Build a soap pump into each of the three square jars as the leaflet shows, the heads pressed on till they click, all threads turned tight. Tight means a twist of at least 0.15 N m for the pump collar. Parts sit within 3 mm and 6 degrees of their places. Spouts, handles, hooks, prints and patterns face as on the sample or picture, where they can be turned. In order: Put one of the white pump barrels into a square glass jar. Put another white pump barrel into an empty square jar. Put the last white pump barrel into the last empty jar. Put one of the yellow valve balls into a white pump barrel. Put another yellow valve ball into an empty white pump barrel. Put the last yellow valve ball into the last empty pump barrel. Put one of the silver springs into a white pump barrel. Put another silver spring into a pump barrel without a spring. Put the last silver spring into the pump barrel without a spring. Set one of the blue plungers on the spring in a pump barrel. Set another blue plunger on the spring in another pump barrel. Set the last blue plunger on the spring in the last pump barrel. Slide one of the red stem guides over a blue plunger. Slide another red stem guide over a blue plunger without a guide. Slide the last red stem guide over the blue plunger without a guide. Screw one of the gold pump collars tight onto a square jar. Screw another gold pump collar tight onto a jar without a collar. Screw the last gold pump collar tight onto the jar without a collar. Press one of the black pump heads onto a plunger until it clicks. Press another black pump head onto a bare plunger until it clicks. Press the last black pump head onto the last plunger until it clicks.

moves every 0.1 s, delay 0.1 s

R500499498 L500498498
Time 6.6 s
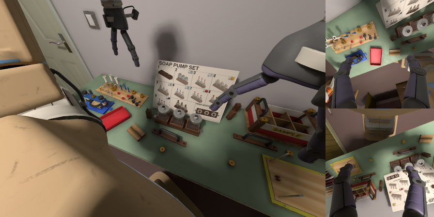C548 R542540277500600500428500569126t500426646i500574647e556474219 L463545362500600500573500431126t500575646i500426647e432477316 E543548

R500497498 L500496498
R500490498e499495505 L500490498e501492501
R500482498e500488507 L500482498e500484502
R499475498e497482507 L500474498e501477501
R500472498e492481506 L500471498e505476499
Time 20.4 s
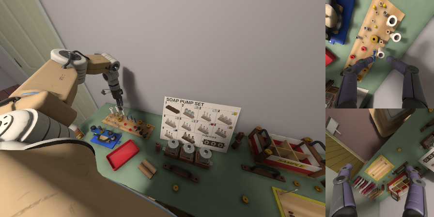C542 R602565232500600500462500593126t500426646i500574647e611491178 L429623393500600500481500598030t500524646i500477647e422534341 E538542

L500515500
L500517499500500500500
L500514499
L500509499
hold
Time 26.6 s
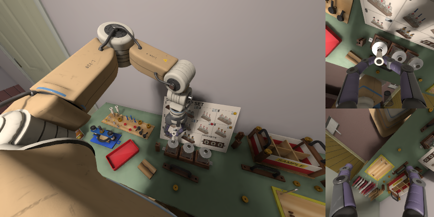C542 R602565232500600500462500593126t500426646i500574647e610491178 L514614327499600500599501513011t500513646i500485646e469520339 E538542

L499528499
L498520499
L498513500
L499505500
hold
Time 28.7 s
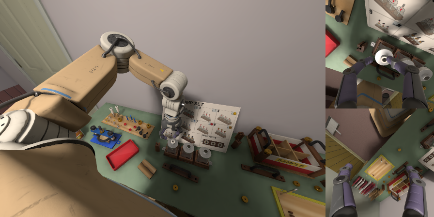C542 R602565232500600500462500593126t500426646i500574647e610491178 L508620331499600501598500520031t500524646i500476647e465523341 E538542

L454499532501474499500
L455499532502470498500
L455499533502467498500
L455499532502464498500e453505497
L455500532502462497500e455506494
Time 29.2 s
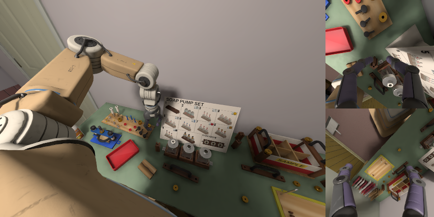C542 R602565232500600500462500593126t500426646i500574647e611491178 L484619350502600503571496570031t500524646i500476647e435526344 E538542

L455500532502460497500e457506491
L456499531502459496500
L456499531502459496500
L455499532501459496500
L456499532501459495500
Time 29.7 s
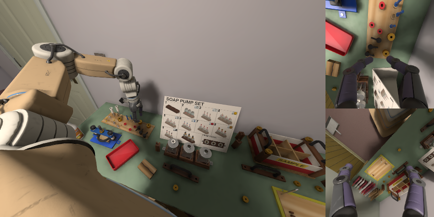C542 R602564232500600500463500593126t500426646i500574647e610490178 L463619365505600508511492599031t500524646i500476647e417529339 E538542

L457499531501460495500
L456499531501462495500
L456499531501464495500e486504492
L457499531501466494500e493503495
L456499532501468495500e497501498
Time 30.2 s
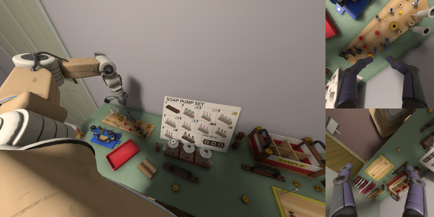C542 R602565232500600500462500593126t500426646i500574647e611491178 L440620383508599512444494583031t500524646i500476647e405534333 E538542

L456499531500473496500e504502504
L459499530500478496500e512506508
L463501527500484497500e518506512
L470504521501489499500
L481504514
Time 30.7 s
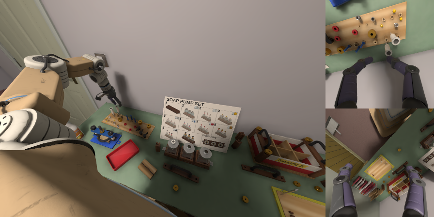C542 R602565232500600500462500593126t500426646i500574647e611491178 L419621398511598515416501554031t500524646i500476647e408536335 E538542

L491503507
hold
L500499499
hold
hold
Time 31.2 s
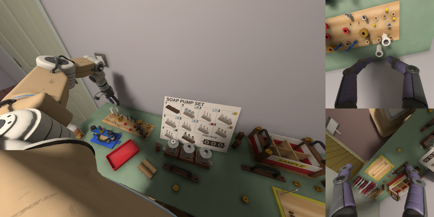C542 R602564232500600500462500593126t500426646i500574647e611491178 L415623401510598516414500551031t500524646i500476647e412537337 E538542

hold
hold
L502497498
L502497497
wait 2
L500503498
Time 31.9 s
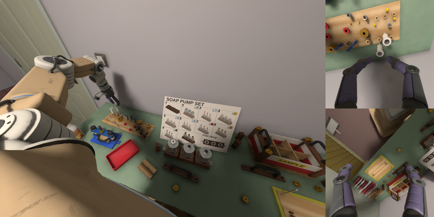C542 R602564232500600500462500593126t500426646i500574647e611491178 L416623401510598516414500551031t500524646i500476647e412537337 E538542

L500508498
L500513498500500499500
L500516498
L500513498
L501508499501500500500
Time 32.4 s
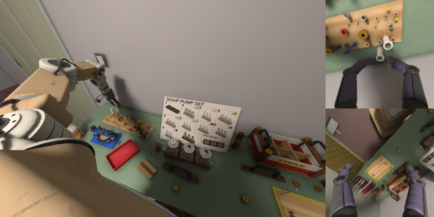C542 R602564232500600500462500593126t500426646i500574647e611491178 L416628401510598516414501552031t500524646i500476647e412540337 E538542

L501503499
L500500498
hold
Lt500495500i500505500
hold
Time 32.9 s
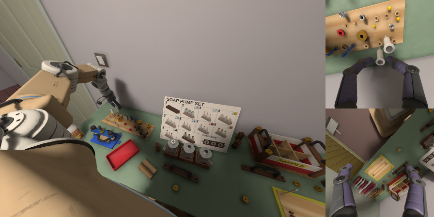C542 R602564232500600500462500593126t500426646i500574647e611491178 L416631401510598516414500551031t500524646i500476647e412541337 E538542

Lt500495500i500505500
Lt500495500i500505500
Lt500495500i500505500
Lt500495500i500505500
Lt500495500i500505500
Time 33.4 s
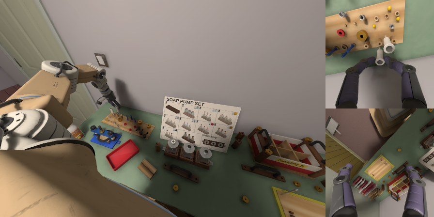C542 R602564232500600500462500593126t500426646i500574647e611491178 L416631401510598516414500552015t500516646i500484647e412541337 E538542

Lt500498499i500503499
Lt500495497i500509496
Lt500492496i500514494
Lt500490496i500514494
hold
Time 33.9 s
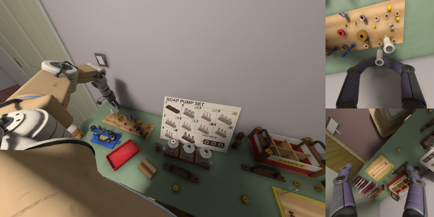C542 R602564232500600500462500593126t500426646i500574647e611491178 L416631401510598516414500552012t500514646i500486646e412541337 E538542

hold
L500492499
L502484498
L508473493500502500500
L517466486500505500500
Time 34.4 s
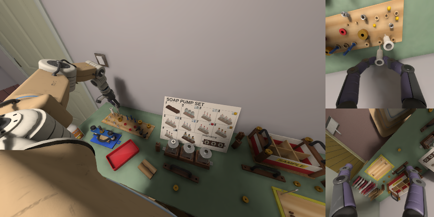C542 R602564232500600500462500593126t500426646i500574647e611491178 L416627401510598517414500552011t500514646i500486646e412540337 E538542

L529470478500509500500
L539478471500514500500
L545486468499518500500
L546490468499521500500
L547491467499523500500
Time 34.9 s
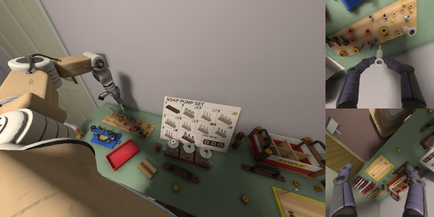C542 R602564232500600500462500593126t500426646i500574647e611491178 L434616388513598514428500570011t500514646i500486646e403535332 E538542

L547491467499525500500
L547491467499527499500
L547492466499529499500e513491508
L547491466499531499500
L547491467499531499500
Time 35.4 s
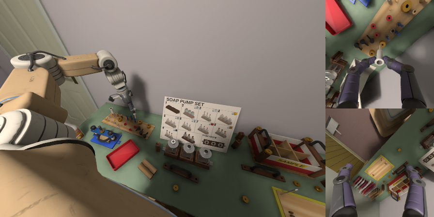C542 R602565232500600500462500593126t500426646i500574647e611491178 L460612370518598506474499596011t500514646i500486646e407533334 E538542

L547492467499531500500
L547491467500532500500
L547491467500532499500
L547491467499532499500e537488513
L546491468499531500500e543487512
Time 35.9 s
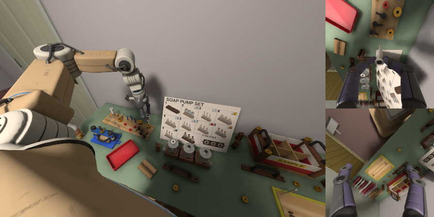C542 R602565232500600500462500593126t500426646i500574647e611491178 L482609355519598496524499597011t500514646i500486646e418529340 E538542

L546490468500530500500e547485509
L547491467500529500500
L546491467500527500500
L545491468499525499500
L545491468499523499500
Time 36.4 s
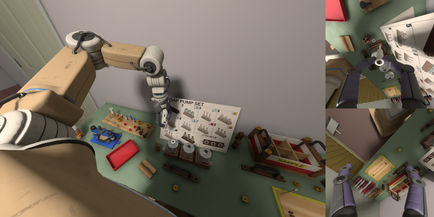C542 R602565232500600500462500593126t500426646i500574647e610491178 L506604338513598487570500572011t500514646i500486646e442522344 E538542

L545491468500520499500
L546492468500518500500
L541494471500514500500
L537497473500510499500
L526502481500505499500
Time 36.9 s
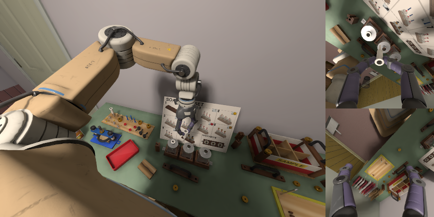C542 R602565232500600500462500593126t500426646i500574647e610491178 L529601323508598483589501546011t500514646i500486646e468519339 E538542

L514506489
hold
L499501499
hold
hold
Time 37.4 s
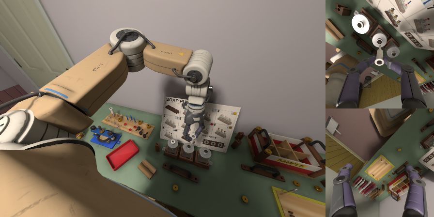C542 R602565232500600500462500593126t500426646i500574647e610491178 L534603319508598483590500543011t500514646i500486646e477520336 E538542

hold
hold
L498499501
L497500501
L497500501
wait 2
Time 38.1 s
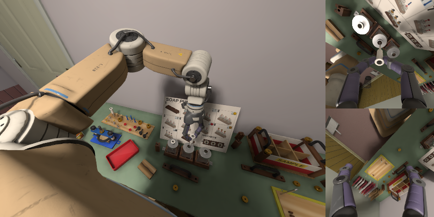C542 R602565232500600500462500593126t500426646i500574647e610491178 L534603319508598483590500544011t500514646i500486646e476520336 E538542

hold
L498501502499500501500
L497504505498500502500
L498511504
L498516501
L499523499e505511500
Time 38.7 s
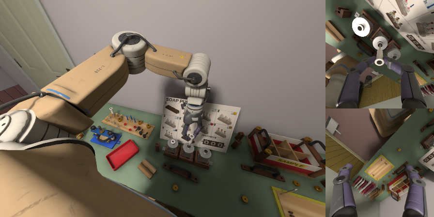C542 R602565232500600500462500593126t500426646i500574647e610491178 L534607321506598481590503543011t500514646i500486646e477522336 E538542

L499528499e506515500
L499529499500500500500
L498527500
L498520500
L499512500
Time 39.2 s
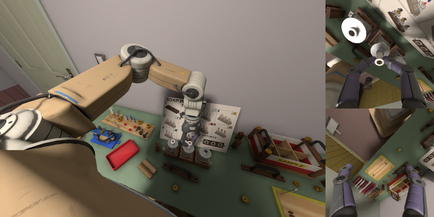C542 R602565232500600500462500593126t500426646i500574647e610491178 L533621320506598481590503543011t500514646i500486646e479530337 E538542

L499505499
hold
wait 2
Lt500495498i500507497
Lt500499500i500501500
Lt500502500i500498500
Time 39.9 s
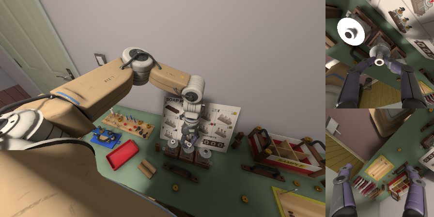C542 R602565232500600500462500593126t500426646i500574647e610491178 L534624320506598481590503543012t500514646i500485646e480532337 E538542

Lt500504500i500496500
Lt500509500i500492500
Lt500508500i500492500
Li500495500
hold
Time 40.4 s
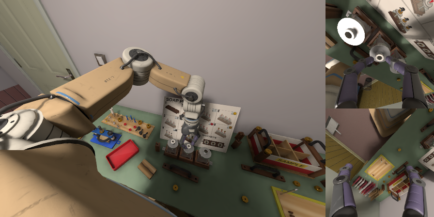C542 R602565232500600500462500593126t500426646i500574647e610491178 L534624320506598481590503543029t500523646i500477647e480532337 E538542

L499495500
L499490500
L496479501
L492467503500499500500
L482462509500496500500
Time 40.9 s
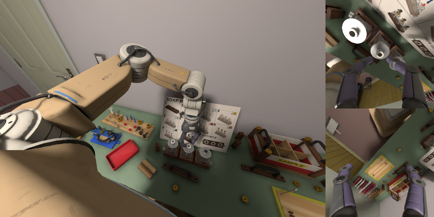C542 R602565232500600500462500593126t500426646i500574647e610491178 L533618321506598481590503544031t500524646i500477647e479529337 E538542

L470468516500492500500
L459478523499488500500
L454491526499485500500
L452499527500483501500
L451503527500481501500e450503506
